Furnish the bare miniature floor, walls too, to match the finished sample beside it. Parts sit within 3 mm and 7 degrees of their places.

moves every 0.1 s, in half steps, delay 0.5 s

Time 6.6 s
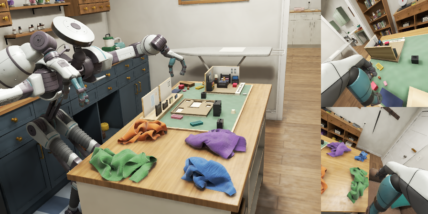C520 R399594547501600500571499430119t521486652i530630654m506630655e278597564 L521634776500600498415499447056t521482653i533406655m509406654e446602865

L504524516500492500500
L502516508500496500500
L499508503
hold
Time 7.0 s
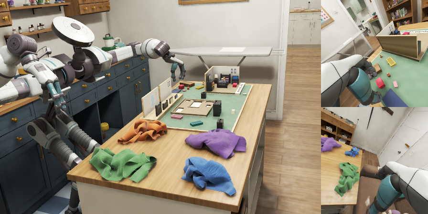C520 R386593535501600500568499426119t521486652i530630654m506630655e271599568 L522644787501600498430499429051t522478653i533407655m509407654e442601868

R500500500
hold
hold
L511506496
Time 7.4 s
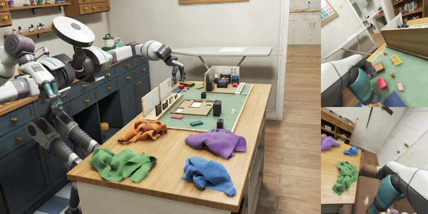C520 R385593534501600500567499426119t521486652i530630654m506630655e270599569 L523649792500600498435499424050t522478653i533407655m509407654e441601869

L523514492502500499500
L523528492
L515538494501500497500
L506532499501500497500
L502518499
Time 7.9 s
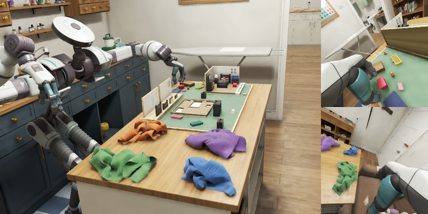C520 R385593534501600500567499426119t521486652i530630654m506630655e270599569 L523650792500600498435499424050t522478653i533407655m509407654e441601868

L500508500
L500506500
hold
hold
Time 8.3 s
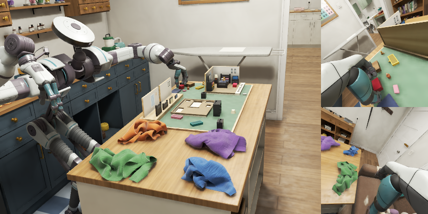C520 R385593534501600500567499426119t521486652i530630654m506630655e270599569 L527656790501600499435500424050t522478653i533407655m509407654e444603867

hold
Lt500497500i500503500m500503500
Lt500495500i500505500m500505500
hold
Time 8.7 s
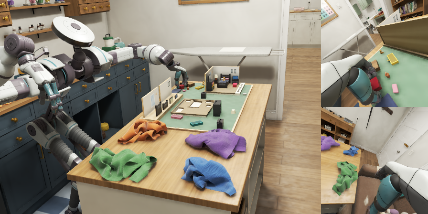C520 R385593534501600500567499426119t521486652i530630654m506630655e270599569 L527658790502600499435501424050t522478653i533407655m509407654e445603867

Lt500496500i500505500m500505500
Lt500496500i500505500m500505500
Lt500496500i500505500m500505500
Lt500496500i500505500m500505500
Lt500499500i500501500m500501500
Lt500494499i500502499m500502499
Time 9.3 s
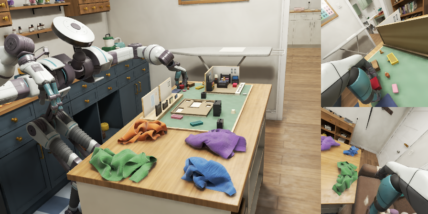C520 R385593534501600500567499426119t521486652i530630654m506630655e270599569 L527658790502600499435501424042t522473653i533412655m509411654e444603867

Lt500489497i500504498m500503498
L503490496t501487497m500504498
L503472489i499506499m500506498
L509462467499498503500
L520466436500496504500e570524452
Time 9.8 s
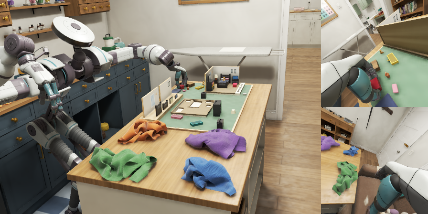C520 R385593534501600500567499426119t521486652i530630654m506630655e270599569 L527658790502600499435501424035t522472654i533416655m509416655e444603867

L526480424500496504500e579530440
L525488429502496503500e573524441
R500500500 L518498442500496504500e557516450
L517496447500496504500e549496457
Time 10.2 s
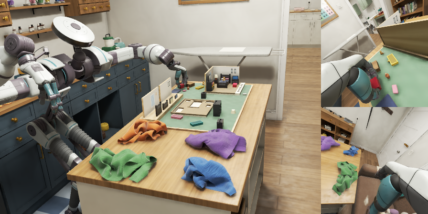C520 R385593534501600500567499426119t521486652i530630654m506630655e270599569 L527655789502600500435501424032t522468653i534416654m509416654e445604866

L515496448e544476460
L518498442500496504500e546466456
L523498430500496504500e553462443
L526496424499494507500e558460431
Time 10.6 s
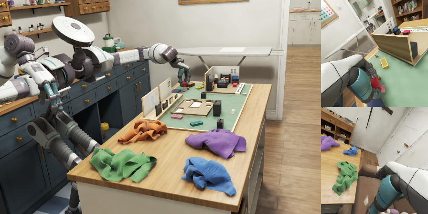C520 R385593534501600500567499426119t521486652i530630654m506630655e270599569 L531650776499600500437499422032t522469653i533417654m509416654e459609855

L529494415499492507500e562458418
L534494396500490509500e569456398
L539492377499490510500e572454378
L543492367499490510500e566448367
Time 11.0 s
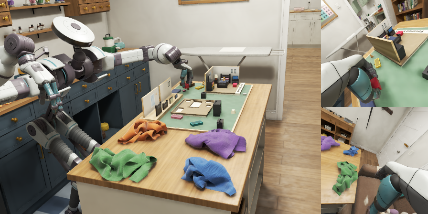C520 R384593534501600499567499426119t521486652i530630654m506630655e270599568 L534649764496600500439497420032t522469653i533417654m509416654e470606846

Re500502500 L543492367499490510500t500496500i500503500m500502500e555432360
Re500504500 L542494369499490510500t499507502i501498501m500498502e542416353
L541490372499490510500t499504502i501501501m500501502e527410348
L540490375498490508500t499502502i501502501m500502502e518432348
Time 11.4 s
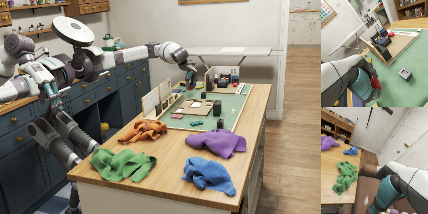C520 R385593534501600499567499426119t521486652i530630654m506630655e270599569 L540648746490600499444494417028t522467652i533417654m509419653e483597828

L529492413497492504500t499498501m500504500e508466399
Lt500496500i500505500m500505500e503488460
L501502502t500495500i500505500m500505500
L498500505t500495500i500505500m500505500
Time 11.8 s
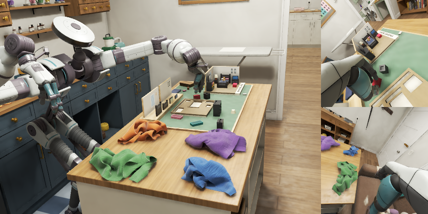C520 R385593534501600499567499426119t521486652i530630654m506630655e270599568 L549647718482598498452489413017t523459651i533423654m509422653e495583798

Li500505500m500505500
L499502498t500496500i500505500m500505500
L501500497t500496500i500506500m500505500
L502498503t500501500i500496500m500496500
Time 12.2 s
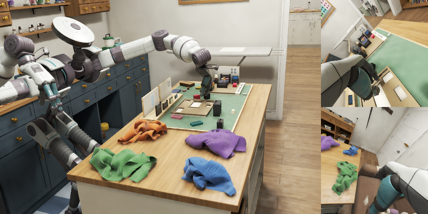C520 R385593533501600500567499426119t521486652i530630654m506630655e270599568 L554645699478597497457487411016t521461653i534425655m509425654e497573776

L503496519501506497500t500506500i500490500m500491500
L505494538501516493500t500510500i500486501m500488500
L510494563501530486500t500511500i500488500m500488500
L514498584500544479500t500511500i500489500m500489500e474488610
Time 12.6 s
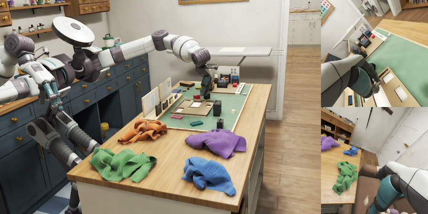C520 R385593534501600500567499426119t521486652i530630654m506630655e270599568 L554645700478597496457487411004t522456653i534431655m509431655e497573776

L516504594499550478500t500511500i500489499m500488500e464494632
L514504591496550477500t500508500e458510635
L512506576495542482500e459518619
L510510559496530489500e468534591
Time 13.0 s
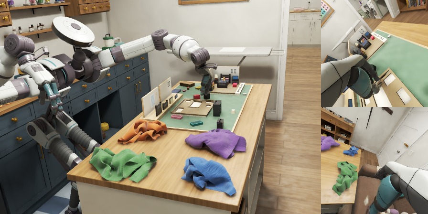C520 R385593534501600500567499426119t521486652i530630654m506630655e270599568 L555645704480598497452488413015t522460653i534424655m509425655e497573781

L506510536498516492500e481532556
L503512517t500501500e492524527
L502506503e499512507
L500504500
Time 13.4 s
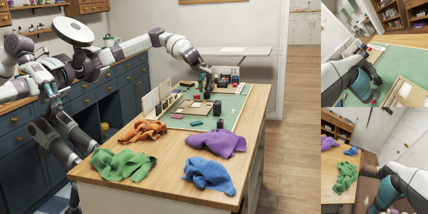C520 R385593534501600500567499426119t521486652i530630654m506630655e270599568 L559645722496600501425497434041t522472653i534411655m509411654e490572806

L500502500
hold
hold
hold
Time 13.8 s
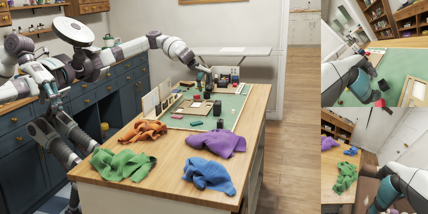C520 R385593534501600500567499426119t521486652i530630654m506630655e270599568 L561647731502600500416501446044t521474653i534410654m509409655e485578819

L508506489
L516514480
L514528481500502500500
L508538486
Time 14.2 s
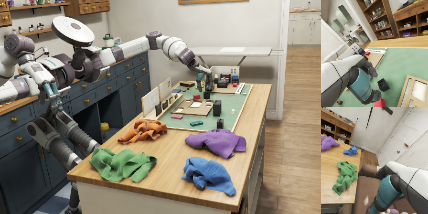C520 R385593534501600500567499426119t521486652i530630654m506630655e270599568 L561647731502600500416501446045t521475653i534410654m509409655e485579819

L503534496
L502520499
L500508500
L500504500
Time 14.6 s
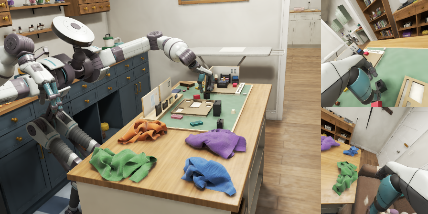C520 R384593534501600499567499426119t521486652i530630654m506630655e270599569 L563649728502600500416501446045t521475653i534410654m509409655e487579817

hold
hold
hold
Lt500496500i500503500m500504500
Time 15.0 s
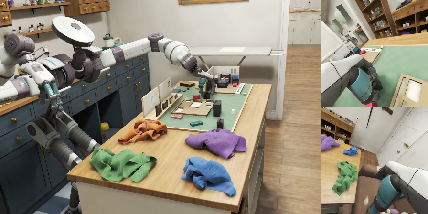C520 R385593534501600500567499426119t521486652i530630654m506630655e270599568 L564655727502600500416501446045t521475653i534410654m509409655e488582815

Lt500495500i500505500m500505500
Lt500495500m500505500
Lt500496500i500505500m500505500
Lt500496500i500505500m500505500
Lt500496500m500505500
Lt500496500i500505500m500505500
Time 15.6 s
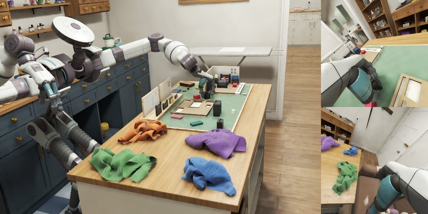C520 R385593534501600500567499426119t521486652i530630654m506630655e270599568 L564656727502600500416501446041t522473653i534411654m509411655e488582815

Lt500501500i500505500m500505500
Lt500498499i500501499m500501499
Lt500491498i499502499m500503498
Lt501485497i499503499m500504498
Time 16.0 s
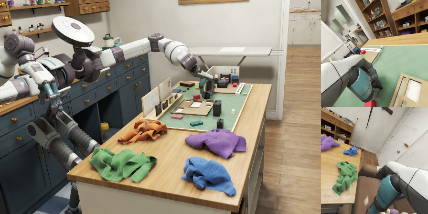C520 R385593534501600500567499426119t521486652i530630654m506630655e270599568 L564656727502600500416501446030t522468653i534417654m509418655e488582815

Lt501485497i499505499m500506498
L499488498i499507499m500507498
L496468497500504500500i499507498e495482503
L487452493502514499500e490476510
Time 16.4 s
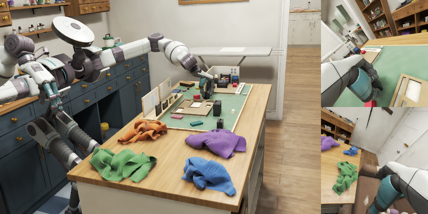C520 R385593534501600500567499426119t521486652i530630654m506630655e270599568 L564655727502600500416501446028t522468653i534420654m509420655e488582815

L471448484508528498500e486476517
L449462474511544496500e485484522
L432482464515558494500e483494530
L421498461517566490500e480504538
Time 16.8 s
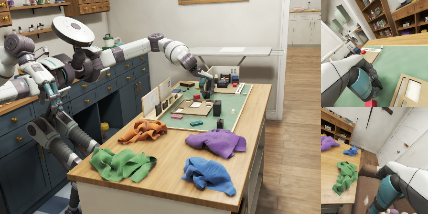C520 R385593534501600500567499426119t521486652i530630654m506630655e270599569 L563654727502600500415501447025t522465653i534419655m509420654e488582815

L419504461516570487500e480526546
L421504461514568488500e480528546
L426504466509560488500
L435504470506548490500
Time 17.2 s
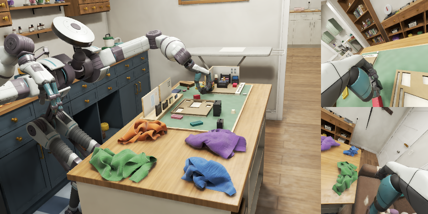C520 R384593534501600500567499426119t521486652i530630654m506630655e270599568 L556645723505600505405506469025t522465653i534420654m509420654e486577819

L445508476503538494500
L463512484503524496500
L483514491501512497500
L495512496
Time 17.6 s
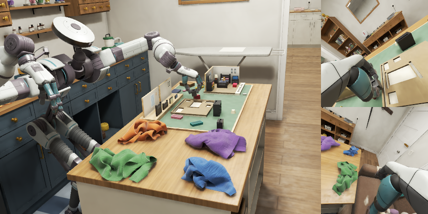C520 R385593534501600500567499426119t521486652i530630654m506630655e270599568 L540645715519598512403516519025t522465653i534420654m509420654e482581827

L500508500
hold
hold
hold
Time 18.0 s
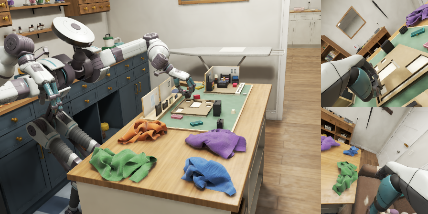C520 R384593534501600500567499426119t521486652i530630654m506630655e270599568 L530647711527596509411521542025t522465653i534420654m509420654e479583832

L501510502499504503500
L500518504498506505500
L500518504
L500512500501500502500e503498496
L495508496e504496495
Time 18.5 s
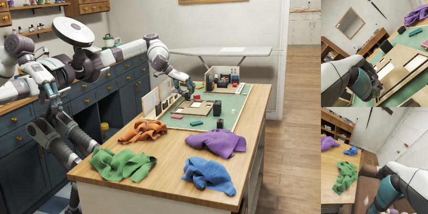C520 R385593534501600500567499426119t521486652i530630654m506630655e270599568 L530648710527596509412521542025t522465653i534420654m509420654e479584832

L493504495499500503500e501494497
L497504499496500509500
L505506504492498518500
L508508507490498524500
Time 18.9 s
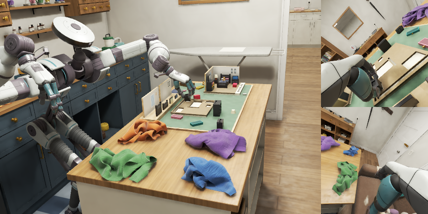C520 R385593534501600500567499426119t521486652i530630654m506630655e270599568 L530651711525597508412519544025t522465653i534420654m509420654e478586833

L510510506490498526500
L510510506491498525500
L510510506491500521500
L506506503493500513500
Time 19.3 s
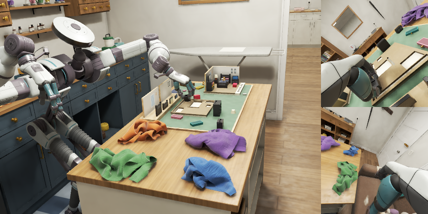C520 R385593534501600500567499426119t521486652i530630654m506630655e270600568 L529652710522597507412517544025t521465653i533419654m509420655e479585833

hold
hold
hold
Lt501493498i500503499m499504498
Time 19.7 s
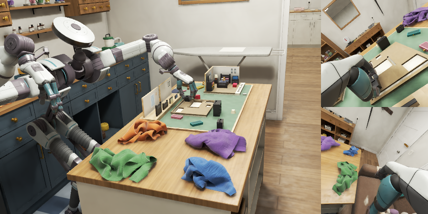C520 R385593534501600500567499426119t521486652i530630654m506630655e270600568 L531653711505600501409505542025t522465653i533419654m509420655e477586835

Lt501500500i500500501m500501500
Lt500501500i500499500m500499500
hold
Lt500501500i500499499m500499500
Lt500501500i500499500m500499500
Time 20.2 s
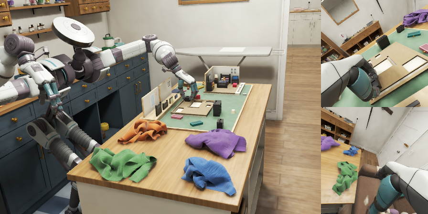C520 R384593534501600500567499426119t521486652i530630654m506630655e270600568 L532654712500600498409501542025t521465653i533419654m509420655e477586836

Lt500505500i500495500m500494500
Lt500507500i500493500m500492499
Lt500505500
Li500498500m500497500
hold
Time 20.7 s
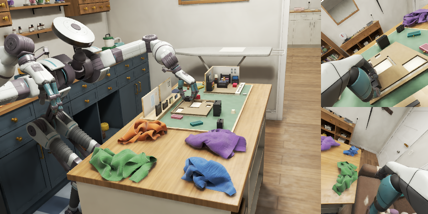C520 R385593534501600500567499426119t521486652i530630654m506630655e270600568 L532654712500600498409501542029t522467653i534417654m509418655e477586836

hold
hold
hold
hold
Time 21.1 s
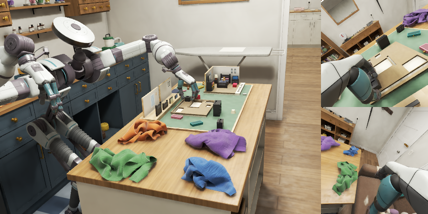C520 R385593534501600500567499426119t521486652i530630654m506630655e270600568 L531654712500600498409501542042t521473653i534411654m509410654e477586836

L500498500
L500486500
L500462500
L500458500e496478500
L500476500m500501500e497482499
Le501496497
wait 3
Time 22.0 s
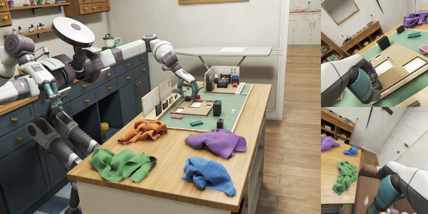C520 R385593534501600500567499426119t521486652i530630654m506630655e270600568 L532651712500600498409501542042t521473653i534411654m509410655e476586836

hold
Li500499500
Lt500505501i499493502m499505497
Lt500517502i496482503m498521484
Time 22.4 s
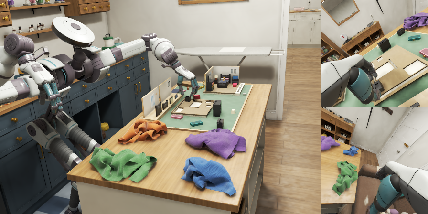C520 R385593534501600500567499426119t521486652i530630654m506630655e270599568 L532647711500600498409501542042t521473653i534411654m509411655e476584836

Lt500530501i495469501m498532463
Lt500533498i492468497m500528452
Lt500525496i493478495m501513461
Li493490497m501503476
Lt500506499m501501489
Lm500500494
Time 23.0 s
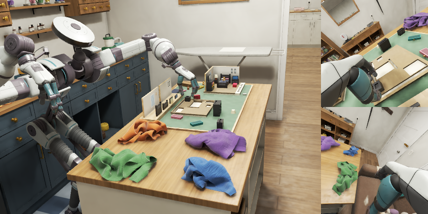C520 R385593534501600500567499426119t521486652i530630654m506630655e270599568 L532648712500600498409501542047t521479654i532403656m508419650e476584836

hold
hold
hold
hold
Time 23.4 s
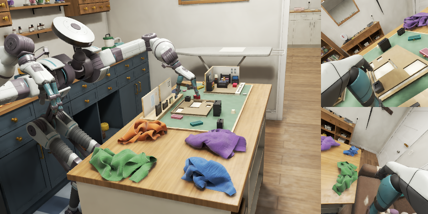C520 R385593534501600500567499426119t521486652i530630654m506630655e270599568 L532648712500600498409501542082t521512652i524373654m508445599e476584836

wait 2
L505496504503496498500t500494502i500507502
L509492509508492498500t500491502i500511502
L513492511511488496500t500488501i500514501
L515498515515482494500t500488500i500512500
L519502517521478493500t500490500i500511500
L519502517525474491500t500491499i500510500
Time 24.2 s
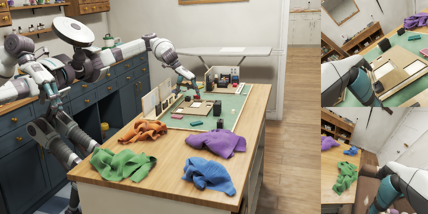C520 R385593534501600500567499426119t521486652i530630654m506630655e270599568 L532648712500600498409501542085t521514652i521371653m508445593e476584836

L520500516527470492500t500490500i500511500
L523502517528468493500t500489500i500511500e532470434
L523502517529468495500t500489500i500505500e532464425
L523502517530468497500t500490500i500505500
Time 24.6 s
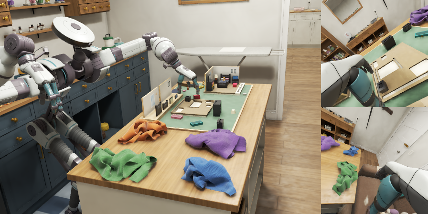C520 R385593534501600500567499426119t521486652i530630654m506630655e270599568 L534646714503600506406501533065t521501654i522386654m508445593e478582833

L522502515531470499500t500501500
L522504515528474501500t500497500i500508500m500500498
L522504515523476501500t500499500i500502500m501500500
L520502516521478500500t500499500m500500501
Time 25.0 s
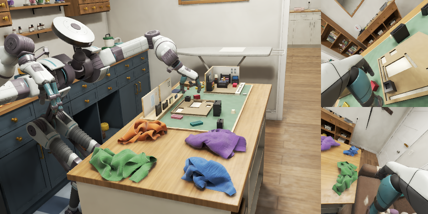C520 R385593534501600499567499426119t521486652i530630654m506630655e270599568 L539647719504597524401501513047t521489653i522399654m508445593e484577822

L517504514519482501500t500494500i500504500m500500499
L516508512514486501500t500498500i500499500m500500501
L511510508510492501500
L506508506504496500500m500500501
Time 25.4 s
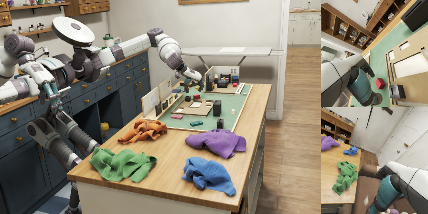C520 R385593534501600499567499426119t521486652i530630654m506630655e270599568 L543647723498590543400502492038t521483653i522405654m508445593e489572808

L501506502
hold
L500502500
hold
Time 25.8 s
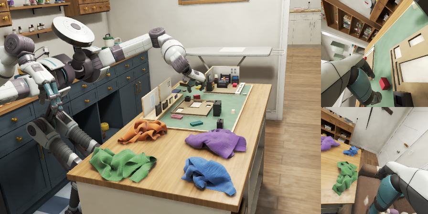C520 R385593534501600499567499426119t521486652i530630654m506630655e270599568 L547648727491584553402503479031t521479653i522408654m509446592e492572799

hold
hold
L502534499505496502500e508506477
L502564499510492501500e515518462
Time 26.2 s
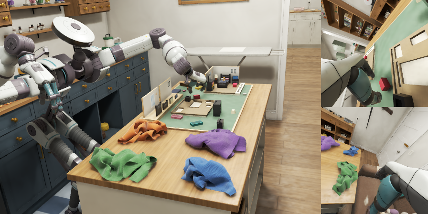C520 R385593534501600500567499426119t521486652i530630654m506630655e270599568 L547649728490583555403503477034t521479653i522405654m509446593e493573798

L501560497508492502500
L501528497
L500508500
L499502503
hold
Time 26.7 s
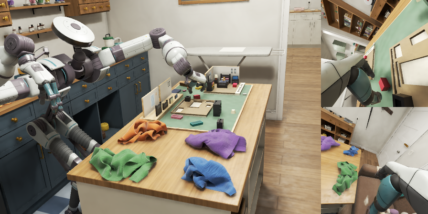C520 R384593534501600499567499426119t521486652i530630654m506630655e270599568 L548651728489582555403503476034t521479653i522405654m509446593e493573796

L500502500
hold
hold
Lt501498500i500501500
